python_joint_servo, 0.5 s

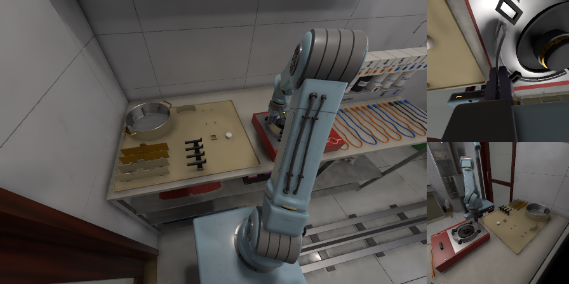R joints 24 28 -4 105 -12 55 -43, 498 -217 130, 0 0 -100, -1 -100 0, 3. Torso joints 465. Base. Head -12 51. Camera 15 168 648, 62 -13 -77, -21 -98 0
arm.servo_j([0.412, 0.493, -0.066, 1.831, -0.205, 0.954, -0.748])
arm.gripper.move(0.003)
torso.move(0.465)
base.move(0.000, 0.000, 0.000)
head.move(-0.208, 0.882)

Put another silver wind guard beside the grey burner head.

arm.servo_j([0.413, 0.501, -0.067, 1.837, -0.200, 0.936, -0.744])
arm.gripper.move(0.000)
